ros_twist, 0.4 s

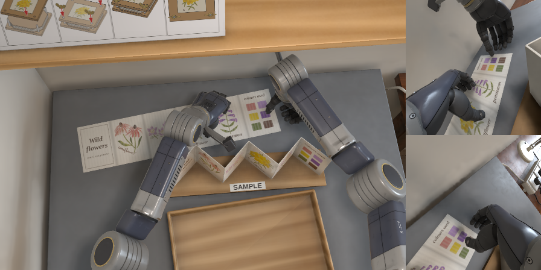R 648 -166 29, -2 42 -91, 3 -90 -43, 31, tips 15 24 124, 21 70 125, 4 70 125, -12 71 122, -28 73 109. L 650 -1 32, 3 -5 -100, -75 66 -6, 62, tips 15 -4 125, 21 -82 126, 4 -80 126, -12 -83 122, -28 -83 109. Base. Camera 180 133 1229, 34 -7 -94, -20 -98 0

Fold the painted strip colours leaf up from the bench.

right_twist: {linear: {x: -0.001, y: -0.002, z: 0.000}, angular: {x: 0.00, y: 0.01, z: -0.02}}
right_gripper: {position: 0.031}
right_thumb: {thumb_x: 0.000, thumb_y: 0.000, thumb_z: 0.000}
right_index: {index_x: 0.000, index_y: 0.000, index_z: 0.000}
right_middle: {middle_x: 0.000, middle_y: 0.000, middle_z: 0.000}
right_ring: {ring_x: 0.000, ring_y: 0.000, ring_z: 0.000}
right_little: {little_x: 0.000, little_y: 0.000, little_z: 0.000}
left_twist: {linear: {x: 0.016, y: -0.031, z: -0.001}, angular: {x: -0.04, y: -0.02, z: 0.29}}
left_gripper: {position: 0.036}
left_thumb: {thumb_x: 0.000, thumb_y: -0.038, thumb_z: 0.000}
left_index: {index_x: 0.000, index_y: 0.021, index_z: 0.000}
left_middle: {middle_x: 0.000, middle_y: 0.015, middle_z: 0.000}
left_ring: {ring_x: 0.000, ring_y: 0.023, ring_z: 0.000}
left_little: {little_x: 0.000, little_y: 0.011, little_z: 0.002}
cmd_vel: {linear: {x: 0.000, y: 0.000}, angular: {z: 0.000}}
